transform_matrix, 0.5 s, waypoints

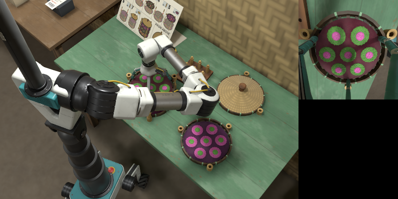R 419 -190 89, 0 0 -100, -75 66 0, 175, tips 0 -109 192, 94 54 193, -94 55 192. Base. Camera -456 -614 1494, 48 24 -84, 38 -92 -5
matrix: -0.665 -0.747 0.003 0.419 -0.747 0.665 0.002 -0.190 -0.003 -0.001 -1.000 0.089; gripper: 0.175; thumb: 0.000 -0.109 0.192; index: 0.094 0.054 0.193; middle: -0.094 0.055 0.192
base: 0.000 0.000 0.000

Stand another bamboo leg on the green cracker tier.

matrix: -0.631 -0.776 0.005 0.442 -0.776 0.631 0.001 -0.202 -0.004 -0.004 -1.000 0.140; gripper: 0.168; thumb: 0.000 -0.089 0.199; index: 0.078 0.045 0.199; middle: -0.078 0.045 0.200
